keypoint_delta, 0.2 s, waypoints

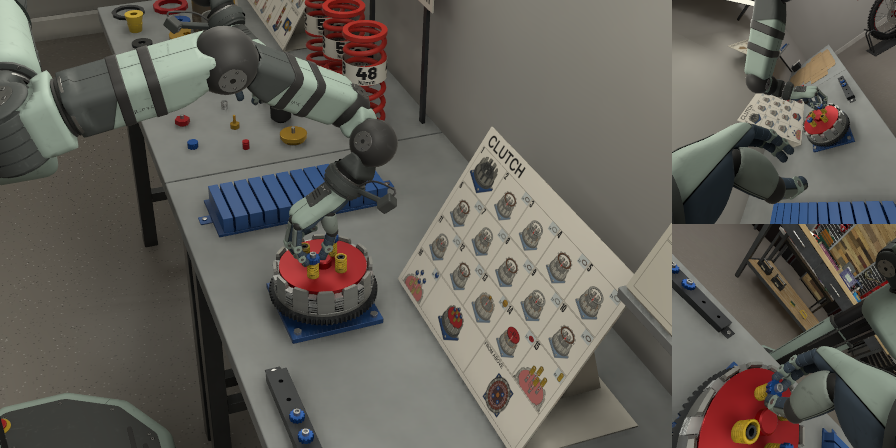R -43 934 1265, 0 100 -1, -97 0 -24, 14, tips 12 26 104, 20 54 105, 5 52 105, -9 36 47. L -152 801 1535, 4 97 -26, -76 20 62, 29, tips 13 -18 105, 20 -60 105, 5 -60 106, -8 -34 55. Base. Camera 1054, -1 57 82, 100 1 0

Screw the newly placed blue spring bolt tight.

R501499497487499494512499507t499500500i501500500m500501500r500499500 L500500499503499496496501502t500500500i500500500m500500500r500500499 B500500500
